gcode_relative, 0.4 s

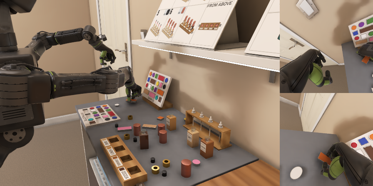R 560 226 11, 0 0 -100, 70 71 0, 11, tips 18 28 106, 18 65 107, 6 44 69, -10 40 61, -21 40 55. L 480 378 211, 0 0 -100, -91 -42 0, 17, tips 17 -24 106, 17 -70 107, 6 -43 74, -10 -40 66, -21 -39 60. Base. Camera 126 -876 448, 38 87 -31, 91 -42 -4

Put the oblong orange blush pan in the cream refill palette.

T1 G91 G1 X0.2 Y-0.6 Z7.8 A0.0 B0.0 C0.0 S0.0
T1 M100 (middle) 0.0 -0.1 -4.5
T1 M100 (ring) 0.1 0.9 -4.0
T1 M100 (little) -0.4 1.5 -2.6
T2 G91 G1 X0.0 Y0.0 Z0.0 A0.0 B0.0 C0.0 S17.7
